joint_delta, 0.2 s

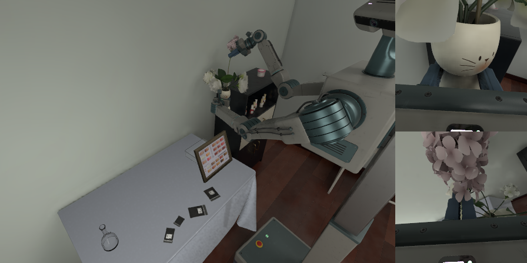R joints 63 6 72 29 -86 29, 864 -214 1356, 70 40 -60, -10 -77 -63, 3. L joints 48 -17 34 -108 46 90, 825 -155 1074, 49 -86 -16, -87 -49 0, 53. Torso joints 916. Camera -69 803 1715, 64 -50 -58, -62 -78 0

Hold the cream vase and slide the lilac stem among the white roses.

R441488544476529479497 L497500507497501504490
